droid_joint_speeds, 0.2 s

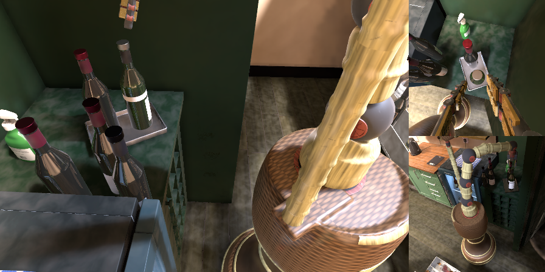R joints -26 9 0 97 17 60 127, 535 321 1284, 11 33 -94, 95 -31 1, 48. Torso joints 251. Camera -169 503 1545, 61 -35 -71, -51 -86 -1

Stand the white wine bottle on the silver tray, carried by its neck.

[0.01, 0.00, -0.01, -0.02, 0.00, 0.03, 0.00, 0.63, 0.000]
